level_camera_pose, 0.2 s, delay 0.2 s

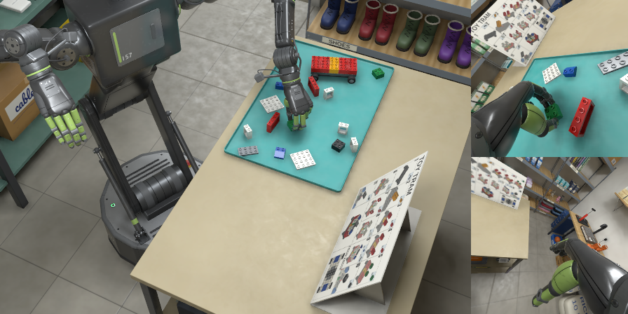R -425 1061 953, 0 100 0, 58 0 -82, 96, tips 15 -12 123, 21 106 124, 4 106 125, -13 107 122, -28 104 102. L 155 1469 1309, 0 100 1, -41 -1 91, 26, tips 15 -26 124, 24 -67 125, 6 -67 125, -10 -40 62, -21 -40 56. Base. Camera 2323, -2 78 62, 100 3 0
R394765488500600500558500418096t500500500i500500500m500500500r500500500l500500500 L539867577500600501459499591026t500500500i500500500m500500500r500500500l500500500 B500500500

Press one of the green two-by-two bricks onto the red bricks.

L545859590500600501441500581011t504468488i498516495m499515494r500500497l500500497
